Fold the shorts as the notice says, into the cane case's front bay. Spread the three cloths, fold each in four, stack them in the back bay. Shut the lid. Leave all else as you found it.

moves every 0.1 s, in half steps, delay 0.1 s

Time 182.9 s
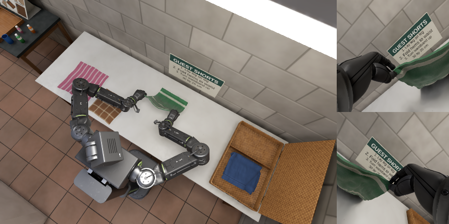C570 R517814358521591537544457579000t514540601i517551606m504540602r490542602l477543592e550752278 L463814392525590535448543426000t514458601i518451606m503461602r489460602l477458592e372757378

B463500501
B477500500
hold
hold
hold
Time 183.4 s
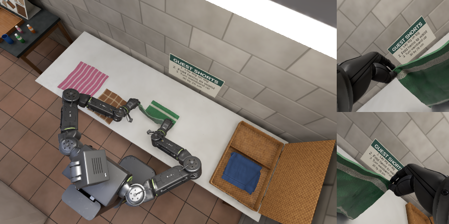C570 R508814343521590537544457579000t514540601i517551606m504540602r490542602l477543592e541752264 L454814378525590535448543426000t514458601i518451606m503461602r489460602l477458592e363757364

hold
hold
hold
hold
hold
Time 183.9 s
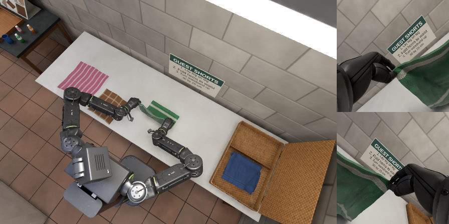C570 R509814345520591537544458579000t514540601i517551606m504540602r490542602l477543592e541752264 L455814379525591535447542426000t514458601i518451606m503461602r489460602l477458592e363757364

hold
hold
hold
hold
hold
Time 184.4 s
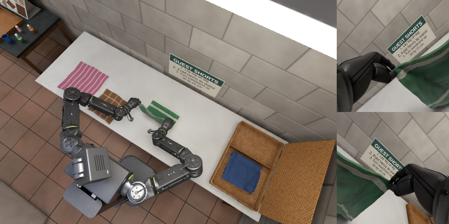C570 R509815345520591537544458579000t514540601i517551606m504540602r490542602l477543592e541752264 L455815379524591535447542426000t514458601i518451606m503461602r489460602l477458592e363757364

hold
hold
hold
hold
hold
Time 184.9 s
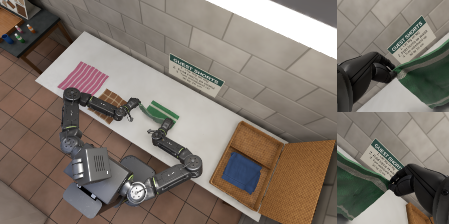C570 R509814345520591537544458579000t514540601i517551606m504540602r490542602l477543592e541752264 L455814379525591535447542426000t514458601i518451606m503461602r489460602l477458592e363757364

hold
R495512493 L495512493
R493526487 L493526487
R489544481 L489544481
R487554476 L487554476
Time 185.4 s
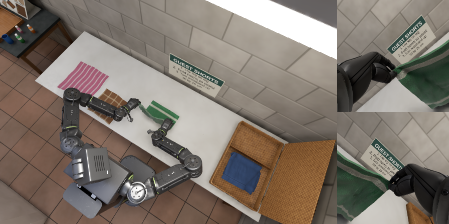C570 R509816344520591537544458579000t514540601i517551606m504540602r490542602l477543592e541753264 L455816379525591535447542426000t514458601i518451606m503461602r489460602l477458592e363758364

R484560474e492540507 L485560472
R484562474e491540509 L483562471e507534495
R482562473e491550500 L482562473e507532495
R485562472e492562489 L482562473e508534493
R483562471e492570480 L482564473e509536491
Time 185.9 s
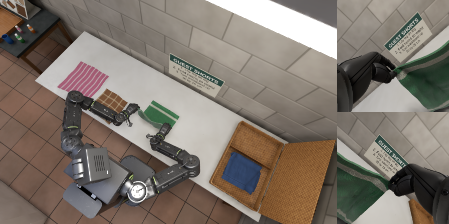C570 R506829339520591537544458579000t514540601i517551606m504540602r490542602l477543592e539762265 L452829374525590535447543426000t514458601i518451606m503461602r489460602l477458592e364766363

R485562472e489570477 L483564471
R483562471e487570473 L483562471
R484562470e485568472 L483560471
R484562470e483566471 L482562473e500544482
R485562472e481564471 L483562471e495552478
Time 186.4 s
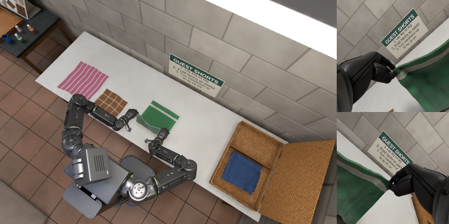C570 R502843334520591537544458579000t514540601i517551606m504540602r490542602l477543592e537777260 L448843368525590535448543426000t514458601i518451606m503461602r489460602l477458592e365774361

R485562472e478562469 L483562471e494550477
R483562471e476560468 L483562471e493550474
R483562471e474556467 L480562472e492548471
R484562470e471554468 L480562472
R484562470e471552468 L480560472
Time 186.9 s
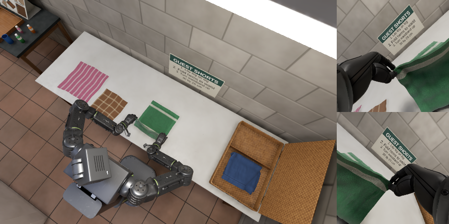C570 R499857328520591537544458579000t514540601i517551606m504540602r490542602l477543592e532790253 L444857362525591535447542426000t514458601i518451606m503461602r489460602l477458592e364785356

R484562470e470552467 L483560471e500542473
R484560470e468550466 L483560471e494546468
R482560469e466548465 L481560471
R482560469e463546466 L479560470
R482560469e462542468 L479560470
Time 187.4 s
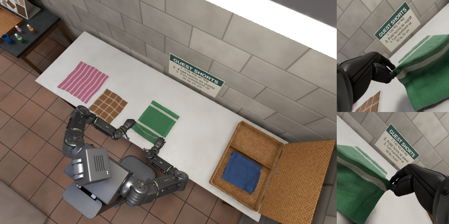C570 R495870322520591537544458579000t514540601i517551606m504540602r490542602l477543592e526801246 L440870357524591535447542426000t514458601i518451606m503461602r489460602l477458592e363794349

R484560470 L480560472
R482560469 L481562471
R482560469 L479560470
R482558469 L481558471
R485548472 L483548476e501530467
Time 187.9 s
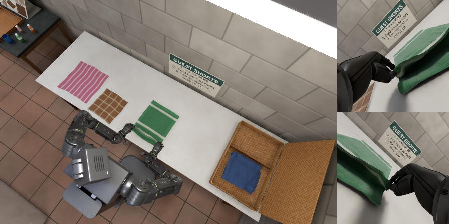C570 R492884316520591537544458579000t514540601i517551606m504540602r490542602l477543592e518809241 L436884351525590535447543426000t514458601i518451606m503461602r489460602l477458592e365802343

R488534479 L487536480e496524471
R493520487 L491520487
hold
R499502497
hold
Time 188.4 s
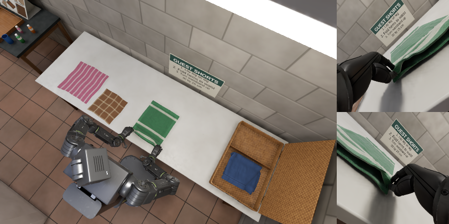C570 R489891312520591537544458579000t514540601i517551606m504540602r490542602l477543592e514812240 L434891347525590535447543426000t514458601i518451606m503461602r489460602l477458592e365807338

hold
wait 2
R503484504 L503482504
R506466510 L506464510
R510444516e530478502 L509444518
R513430520 L512430521
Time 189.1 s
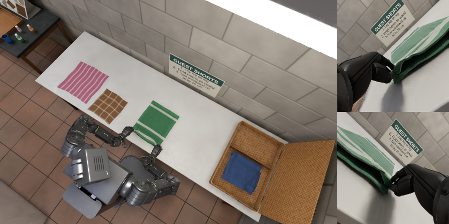C570 R490889312520591537545458579000t514540601i517551606m504540602r490542602l477543592e515811240 L434889347524591535447542426000t514458601i518451606m503461602r489460602l477458592e364805339

R513422522e532474489 L513422522
R517420524e529478483 L517420524
R517420524e527476487 L515420523
R517420524e529474496 L514420525
R516420526e530472504 L516420526
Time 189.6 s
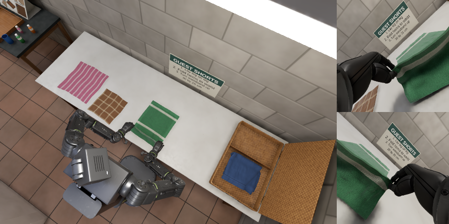C570 R493873317520591537544458579000t514540601i517551606m504540602r490542602l477543592e522806238 L437873353524591535447542426000t514458601i518451606m503461602r489460602l477458592e359798345

R516420526e528472507 L518420527
R515422528e527470509 L518422527
R518422527e526470511 L515422528m501503499
R518420527e523470512 L515420528
R518420527e523470512 L517420529
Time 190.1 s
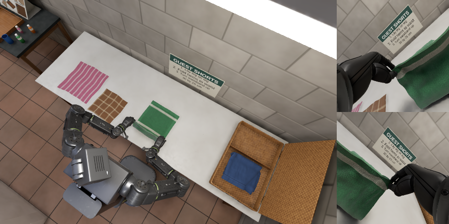C570 R497856324520591537544458579000t514540601i517551606m504540602r490542602l477543592e528799239 L441856359524591534447542426000t514458601i518451606m503461602r489460602l477458592e356789351

R518420527e521468515 L518420527
R518420527e521468517 L518420527
R517420529e521468517 L518420527
R517420529e520468519 L517420529
R519422529e517468520 L518422531
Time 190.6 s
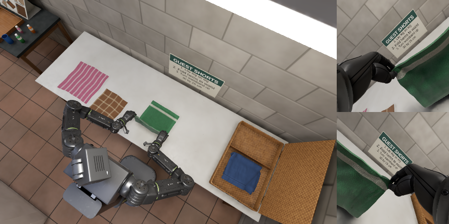C570 R501839330520591537544458579000t514540601i517551606m504540602r490542602l477543592e533792241 L445839365524591534447542426000t514458601i518451606m504461603r489460602l477458592e355781355

R519422529e517468520 L519422529
R521422530e516466521 L521422530
R521424530e515466523 L518424531
R522426531e513466522 L520424532
R522426533e513466524 L520426532
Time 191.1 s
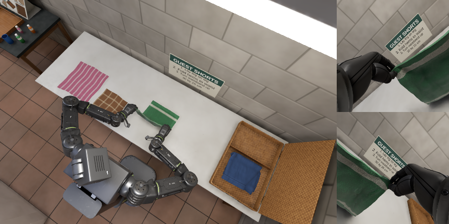C570 R505822337520591537544458579000t514540601i517551606m504540602r490542602l477543592e537785246 L449822372524591535447542426000t514458601i518451606m504461603r489460602l477458592e355772358

R522428533501500498500e513460527 L523426534501500498500
R522428536503500499500e513456529 L522428536
R524430537e509460527 L523430538503500499500
R523430538504500497500e507464526 L523430538504500497500
R525432539504500497500e505466525 L524432541
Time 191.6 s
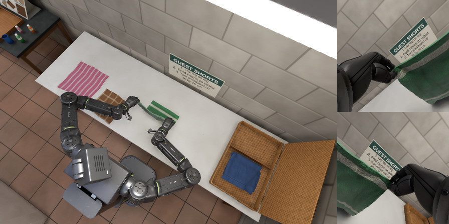C570 R511807345521590537544457579000t514540601i517551606m504540602r490542602l477543592e540777251 L454806380525590535448543426000t514458601i518451606m504461603r489460602l477458592e357765361

R525432539504500497500 L525432539504500497500
R529434541505500498500 L526434542504500497500
R528434543 L526434542504500497500e523466512
R530436544 L529434546504500497500
R529434546504500497500 L528434547504500497500
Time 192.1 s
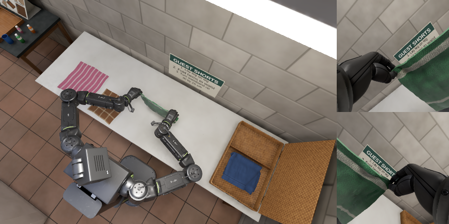C570 R517792354522589540544454578000t514540601i517551606m504540602r490542602l477543592e541770256 L460792390526589537448545427000t514458601i518451606m504461603r489460602l477458592e361759363

R530436546504500497500 L530436548504500497500
R530436548505500498500 L530436548504500497500
R531438549505500498500e493468532 L530438548505500498500
R531438549e492466534 L531438549506500496500
R533440550504500497500e489468535 L532440552
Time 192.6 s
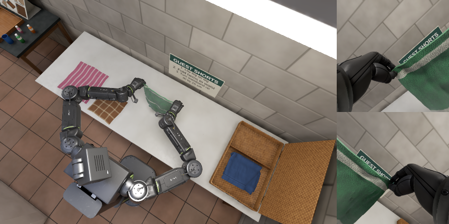C570 R524779365523588542543452577000t514540601i517551606m504540602r490542602l477543592e540764263 L467779401528588538449547428000t514458601i518451606m504461603r489460602l477458592e367752365

R533444550504500497500e487474536 L531444549
R526452542e488478530 L526452542504500497500
R521464530e489480526 L518464531
R510478516503500499500 L510478516
L504488504
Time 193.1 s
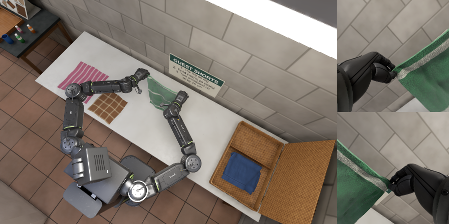C570 R530768376524587543542451576000t514540601i517551606m504540602r490542602l477543592e538758269 L474768412529587541449550430000t514458601i518451606m504461603r489460602l477458592e374747366

hold
hold
hold
hold
hold
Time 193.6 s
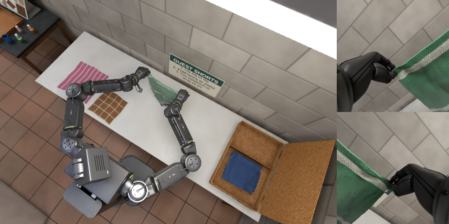C570 R531766377524586544542450575000t514540601i517551606m504540602r490542602l477543592e538757270 L475766412529586541450550430000t514458601i518451606m504461603r489460602l477458592e375747367

hold
hold
B507500500
B518500500
B529500500
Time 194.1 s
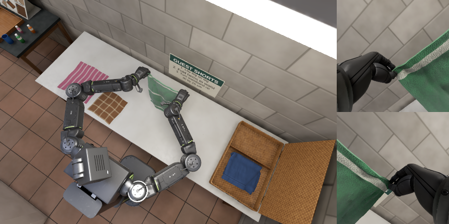C570 R531766377525586544542450575000t514540601i517551606m504540602r490542602l477543592e538757271 L475766413529586541450551430000t514458601i518451606m504461603r489460602l477458592e375747367

B537500500
L504506509 B540500500
B539500499
B532500499
B522500500
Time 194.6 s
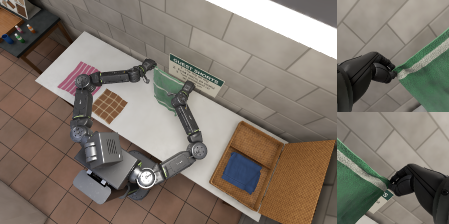C570 R542768394524587543542450576000t514540601i517551606m504540602r490542602l477543592e548757286 L486768430529587540449550430000t514458601i518451606m504461603r489460602l477458592e385747383

hold
hold
hold
hold
hold
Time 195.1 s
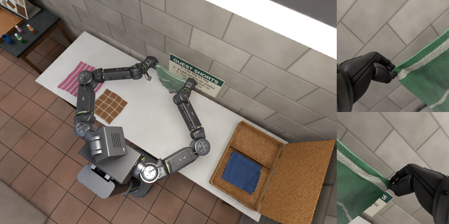C570 R544766396525586544542449575000t514540601i517551606m504540602r490542602l477543592e551757290 L487766432529586541450551430000t514458601i518451606m504461603r489460602l477458592e387747387

hold
hold
hold
hold
R496496494 L496496494
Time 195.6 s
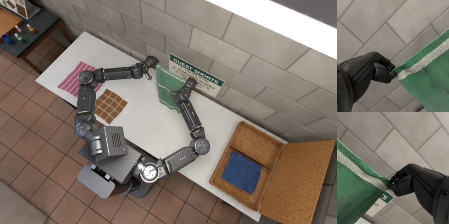C570 R545767398524587544542450576000t514540601i517551606m504540602r490542602l477543592e551757291 L488767434529587541450550430000t514458601i518451606m504461603r489460602l477458592e388747387

hold
hold
hold
hold
hold
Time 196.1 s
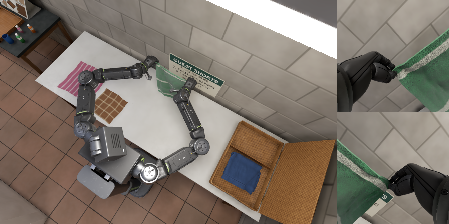C570 R544767398524587544542450575000t514540601i517551606m504540602r490542602l477543592e551757291 L488767433529586541450550430000t514458601i518451606m504461603r489460602l477458592e388747387

R504498504 L504498504
R512500517503500499500 L512500517504500497500
R520504532505500498500 L520504532
R526506542506500496500 L526506542506500496500
R530506546507500495500 L530506546507500495500
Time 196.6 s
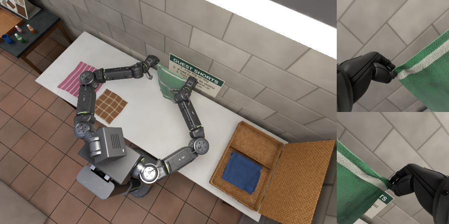C570 R546767400525586545542449575000t514540601i517551606m504540602r490542602l477543592e550757292 L490767436530586542450551430000t514458601i518451606m504461603r489460602l477458592e390748387

R530504546507500495500 L530504548507500495500
R530504546509500496500 L529504546507500495500
R530504546509500496500 L529504546507498495500
R529504546509500496500 L529504546507498495500e553506497
R530504546509500496500 L530504548507500495500e552502495
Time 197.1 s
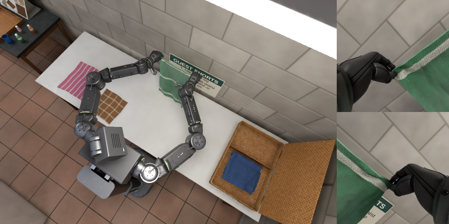C570 R553769411527583549540444572000t514540601i517552606m504540602r490542602l477543592e546759299 L497769447533583545452556433000t514458601i518451606m504461603r489460602l477458592e398750388

R530504546 L530504548507500495500
R529504546506500496500 L529504546507500495500
R523502538506500496500 L524502537506498496500
R516500526506500496500 L516500526506500496500
R510498512 L507498513
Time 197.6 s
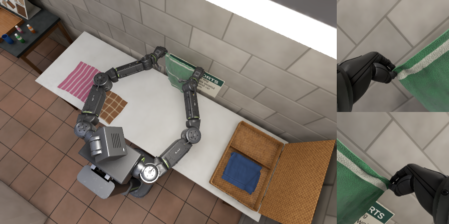C570 R560770422529580552539440570000t514540601i517552606m504540602r490542602l477543592e539758307 L503770458535580549454560435000t514458601i518451606m504461603r489460602l477458592e409751386

R504498502
L500496496
hold
hold
hold
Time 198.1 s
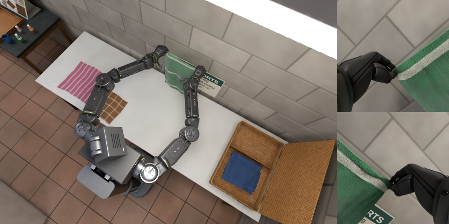C570 R561770424530579554538438569000t514540601i517552606m504540602r490542602l477543592e537758309 L505770460536579550454562436000t514458601i518451606m504461603r489460602l477458592e412752386

hold
hold
L497498496
hold
hold
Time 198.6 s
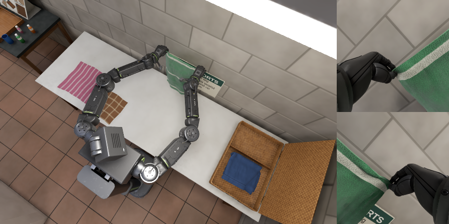C570 R562770424530579554538438569000t514540601i517552606m504540602r490542602l477543592e537758309 L505770460536579550454562436000t514458601i518451606m504461603r489460602l477458592e412752386

R491506487e504500496 L493506487
R486516475499500502500 L486516475497500501500
R477526462496500503500 L477528462496500503500
R471534454494500504500 L471534454494500504500
R469538451494500504500 L470538449494500504500
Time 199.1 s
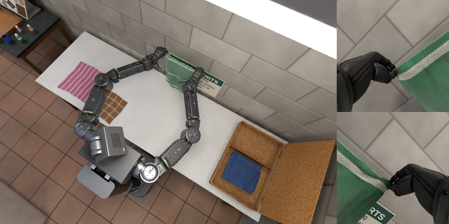C570 R560773421530579553539439569000t514540601i517552606m504540602r490542602l477543592e540760306 L503773457535579550454561435000t514458601i518451606m504461603r489460602l477458592e408753386

R470540449494500504500 L470540449494500504500
R471542450494500504500 L471542450496500504500
R470542452494500504500 L470544452496500504500e466514501
R470544452 L470544452494500504500
R470544452495500502500e514520471 L470544452494500504500
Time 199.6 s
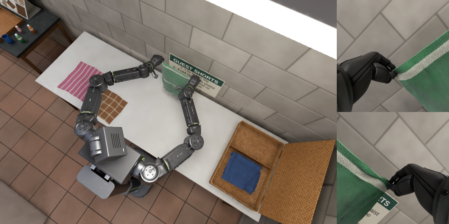C570 R553782411528582550540443572000t514540601i517552606m504540602r490542602l477543592e545766297 L497782447533582547453557433000t514458601i518451606m504461603r489460602l477458592e398758387

R470544452494500504500 L470544452494500504500
R470544454494500504500 L470544454
R471546454494500504500 L471546454496500504500
R472546453494500504500 L471546454494500504500
R472546453 L471546454494500504500
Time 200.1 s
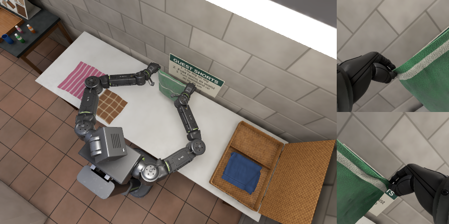C570 R547792401526585546542447574000t514540601i517552606m504540602r490542602l477543592e548771290 L490792437531584544451554431000t514458601i518451606m504461603r489460602l477458592e390762386

R472546453496500504500 L472546453494500504500
R473546455495500502500 L472546453
R473546455494500504500e503518477 L473548455496500504500e479516494
R473548455494500504500e503516477 L473548455496500504500e480514495
R471548454 L472548457494500504500
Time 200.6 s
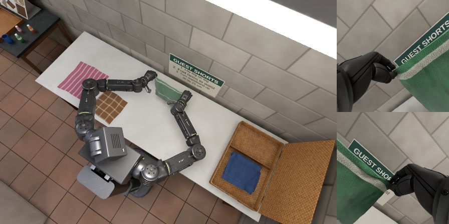C570 R541802392524587543543450576000t514540601i517552606m504540602r490542602l477543592e549777284 L484802428529587541450550429000t514458601i518451606m504461603r489460602l477458592e384767385

R471548454495500502500 L471548454494500504500
R473546455495500502500 L471546454
R473548455494500504500 L471546454496500504500
R473548455494500504500 L473548455496500504500
R474548454494500504500 L473548455494500504500
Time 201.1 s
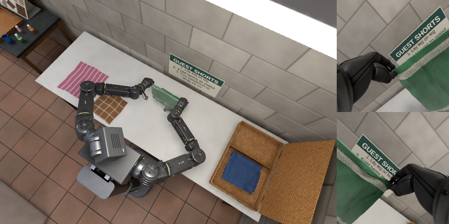C570 R535813382523589540544454577000t514540601i517552606m504540602r490542602l477543592e549781278 L478813418526589538449546427000t514458601i518451606m504461603r489460602l477458592e379771383

R471548454 L473548455
R471548454494500504500e497516479 L473548455494500504500e485516490
R473548455e498514481 L473548455e487514491
R473546455494500504500 L473548455496500504500
R473548455 L471548454496500504500
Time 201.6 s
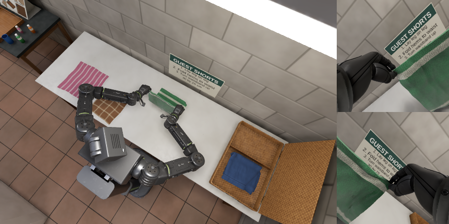C570 R529824373521591536545458579000t514540601i517552606m504540602r490542602l477543592e549786273 L472824409524591534448542426000t514458601i518451606m504461603r489460602l477458592e375775380

R471546454494500504500 L471548454494500504500
R471546454494500504500 L471546454494500504500
R474546454 L471546454494500504500
R472548453494500504500 L473546455496500504500
R474548454 L473548455496500504500
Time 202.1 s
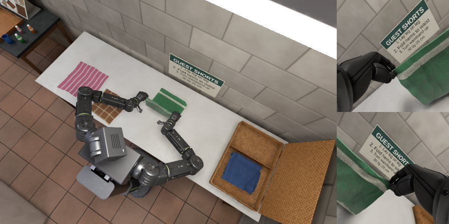C570 R523834363518593533546463581000t514540601i517552606m504540602r490542602l477543592e547790268 L466834399522593530447537424000t514458601i518451606m504461603r489460602l477458592e372779378

R473548455494500504500 L473548455496500504500e492516489
R473546455 L471546454494500504500
R471546454494500504500e492514485 L471546454
R471548454 L471548454495500502500
R473546455494500504500 L473548455496500504500
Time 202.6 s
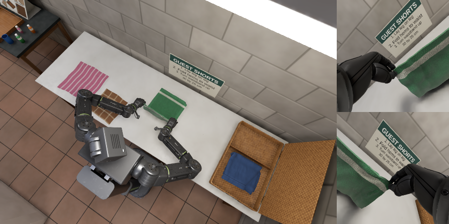C570 R517845354516594529547467582000t514540601i517552606m504540602r490542602l477543592e545795263 L460845390519594527446533423000t514458601i518451606m504461603r489460602l477458592e369783375

R471548454 L471548454496500504500
R473546455494500504500 L473546455496500504500
R471548454 L473546455495500502500
R473548455494500504500 L473548455494500504500e496518487
R471548454 L471548454494500504500e497516487
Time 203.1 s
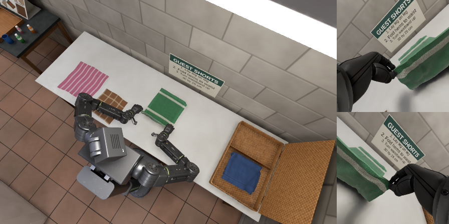C570 R511856344514596525547471583000t514540601i517552606m504540602r490542602l477543592e542799259 L454855380517596524445529422000t514458601i518451606m504461603r489460602l477458592e367788371

R473546455494500504500 L471548454496500504500
R471548454e487514487 L471548454496500503500
R474546454495500502500 L471548454496500503500
R474546454 L473546455
R474546454497500501500 L471546454
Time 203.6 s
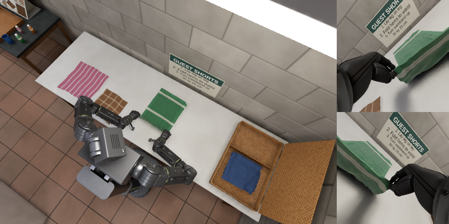C570 R505866335512597522548475584000t514540601i517551606m504540602r490542602l477543592e539802255 L448866371514597520444525421000t514458601i518451606m504461603r489460602l477458592e366793367

R471548454 L471546454497500501500
R471548454499498502500 L471548454
R471548454 L473548455e503522481
R473546455497500501500 L473548455499500502500
R474546454e480518490 L471546454498500504500
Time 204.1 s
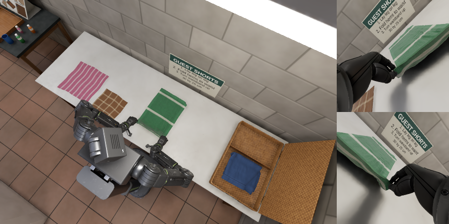C570 R499877325511597521547477585000t514540601i517551606m504540602r490542602l477543592e534807251 L442877361514597519444523420000t514458601i518451606m504461603r489460602l477458592e365798362

R474548454497500501500 L471546454
R471548454 L471548454
R473546455499500502500 L472546457497500501500
R477538462 L476538463
R483528471497500501500 L483528471
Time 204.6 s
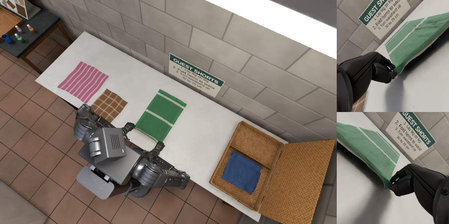C570 R493887315511598519548478585000t514540601i517551606m504540602r490542602l477543592e529811248 L436887352512598518444522420000t514458601i518451606m504461603r489460602l477458592e366804357

R490516484 L488516483
hold
hold
hold
hold
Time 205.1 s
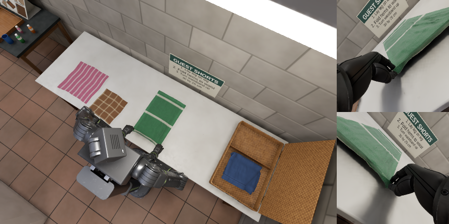C570 R491891312510598518548479585000t514540601i517552606m504540602r490542602l477543592e527812247 L433891348512598517444521420000t514458601i518451606m504461603r489460602l477458592e366805354

R499498497
Rt502519489i500481492m501500500r500501500l500501500 L499498497t502482490i498518492m500501499r500499501l499499500
R497498496t500504497i500492496m500509502r499508501l498508501 L498498495t500498498i499507497m500492501r500492501l497491501
R496498494t498485503i500505499m500516503r499518501l499516501 Lt498517503i499493499m500482502r499484501l498483501
R496496494t497477503i498509499m499519503r500514500l500514500 L496498494t497524504i499488500m500485502r500482500l500484500
R496496494t498475503i499511500r501507499l501509500 L496496494t499526503i498488499m500484502
R496496494t500487501i500506500r501505499l501507499 L495496493t500515501i498491499m500487501r501493499l501495499
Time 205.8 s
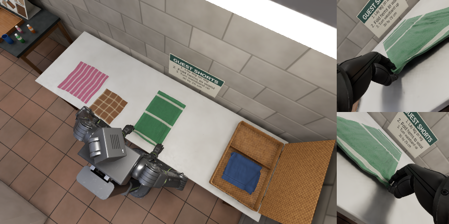C570 R491891311510598518548479585013t513529603i518555605m504554605r489556603l475557593e527812246 L433891348512598517444521420012t513470603i519444606m503448604r489446603l475444593e366806354

R496498494t500496500 L496496494t500505500i498495499m500489500l501496499
R496498494m500501500r500504500 L496498494t500499500
R496498494t500501500l501501500 L496498494i499501500
R496496494 L496498494i499503500m500497501
R496498494 L496498494i500505500m500498501
